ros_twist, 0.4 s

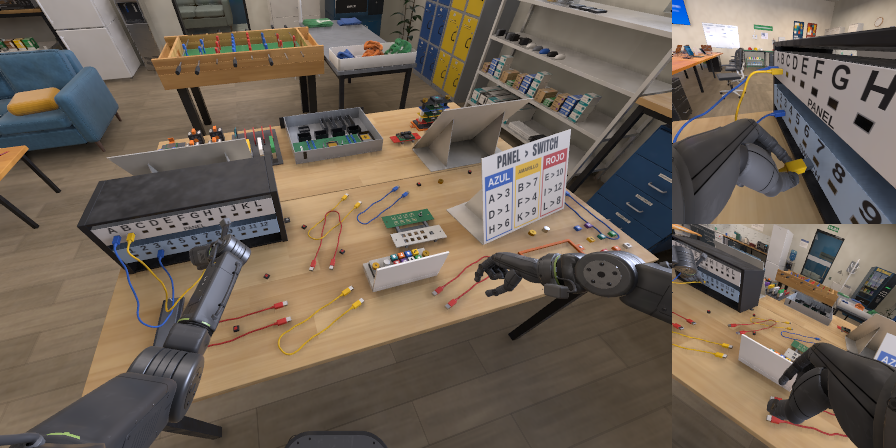R 414 -320 230, -11 33 -94, 95 33 0, 12, tips 13 22 105, 13 57 106, 5 36 62, -8 34 56, -18 33 50. L 606 382 94, 65 19 -73, 29 -96 0, 4, tips 12 -26 105, 14 -49 106, 6 -37 55, -8 -35 49, -18 -34 45. Base. Head 0 48. Camera 132 -1 741, 67 0 -75, 0 -100 0

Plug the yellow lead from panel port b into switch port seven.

right_twist: {linear: {x: 0.000, y: 0.000, z: 0.000}, angular: {x: 0.00, y: 0.00, z: 0.00}}
right_gripper: {position: 0.012}
right_thumb: {thumb_x: 0.000, thumb_y: 0.000, thumb_z: 0.000}
right_index: {index_x: 0.000, index_y: 0.000, index_z: 0.000}
right_middle: {middle_x: 0.000, middle_y: 0.000, middle_z: 0.000}
right_ring: {ring_x: 0.000, ring_y: 0.000, ring_z: 0.000}
right_little: {little_x: 0.000, little_y: 0.000, little_z: 0.000}
left_twist: {linear: {x: 0.013, y: 0.005, z: 0.000}, angular: {x: 0.02, y: -0.05, z: -0.03}}
left_gripper: {position: 0.000}
left_thumb: {thumb_x: 0.000, thumb_y: 0.000, thumb_z: 0.000}
left_index: {index_x: 0.000, index_y: 0.000, index_z: 0.000}
left_middle: {middle_x: 0.000, middle_y: 0.000, middle_z: 0.000}
left_ring: {ring_x: 0.000, ring_y: 0.000, ring_z: 0.000}
left_little: {little_x: 0.000, little_y: 0.000, little_z: 0.000}
cmd_vel: {linear: {x: 0.000, y: 0.000}, angular: {z: 0.000}}
head: {pan: 0.00, tilt: 0.00}
